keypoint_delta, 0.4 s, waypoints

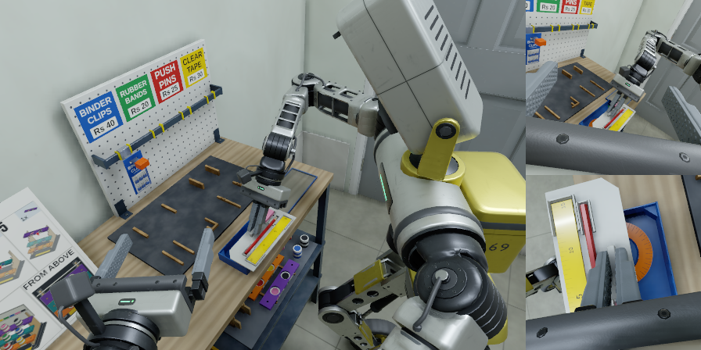R -53 619 549, -31 84 -45, -83 0 56, 7. L -151 349 289, 6 7 100, 99 -11 -5, 110. Base. Camera 712, -3 63 77, 100 5 0

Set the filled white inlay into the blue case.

R480523541494500503505500496 B500500500
